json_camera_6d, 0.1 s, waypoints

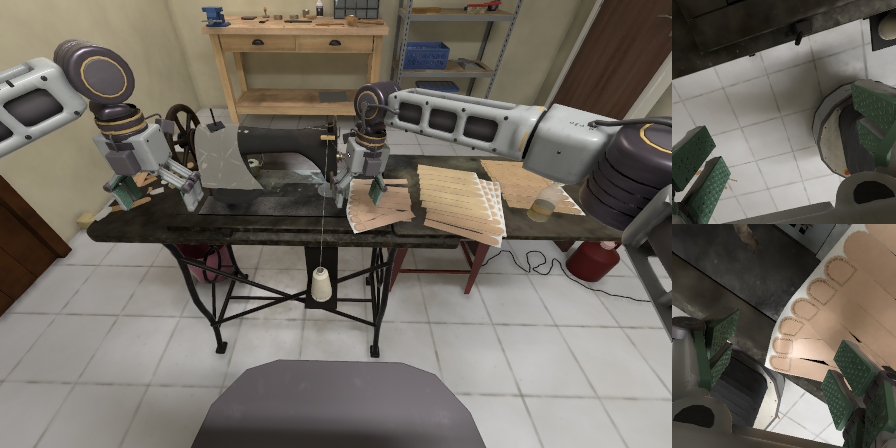R 51 -66 695, -14 74 66, 96 -7 28, 86. L -333 -41 544, 0 73 68, 100 2 -2, 112. Camera 1254, 0 -73 -68
{"right": {"position": [0.051, -0.066, 0.695], "rotation": [-0.254, -0.671, 0.696, 0.957, -0.069, 0.282], "gripper": 0.086}, "left": {"position": [-0.333, -0.041, 0.544], "rotation": [0.023, -0.681, 0.732, 1.000, 0.016, -0.016], "gripper": 0.112}}

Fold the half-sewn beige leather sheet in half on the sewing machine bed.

{"right": {"position": [0.053, -0.066, 0.691], "rotation": [-0.162, -0.668, 0.727, 0.976, 0.003, 0.220], "gripper": 0.090}, "left": {"position": [-0.333, -0.041, 0.544], "rotation": [0.023, -0.682, 0.731, 1.000, 0.017, -0.015], "gripper": 0.112}}
